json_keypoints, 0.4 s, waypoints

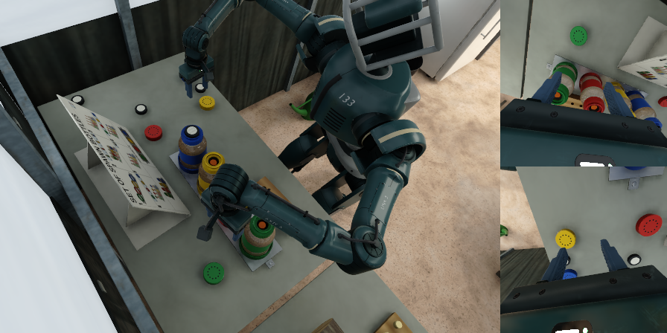R 462 -266 140, -1 0 -100, 88 48 -1, 60. L 508 276 241, 0 0 -100, 52 -86 0, 76. Base. Camera 616 550 996, -24 -47 -85, -95 28 12
{"right": {"points": [463.2, -266.1, 259.9, 427.3, -285.4, 140.2, 497.3, -247.3, 139.6]}, "left": {"points": [508.4, 276.2, 361.1, 532.7, 235.1, 241.0, 483.1, 317.4, 241.2]}, "base": [0.0, 0.0, 0.000]}

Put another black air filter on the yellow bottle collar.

{"right": {"points": [426.0, -397.0, 176.7, 390.0, -416.6, 57.1, 460.1, -378.6, 56.3]}, "left": {"points": [508.1, 276.2, 361.2, 532.4, 235.1, 241.1, 482.8, 317.4, 241.4]}, "base": [-0.1, 0.1, 0.000]}
